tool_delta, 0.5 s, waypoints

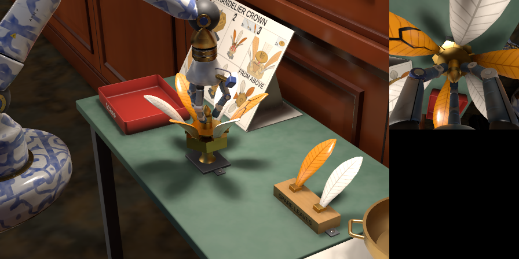R 0 753 1407, 0 100 0, -98 0 -19, 29, tips 0 -22 147, 19 11 147, -20 12 147. Base. Camera 1694, -2 49 87, 100 4 0

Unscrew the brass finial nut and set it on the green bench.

R500500500500500481479t500514494i483489491m516490492 B500500500
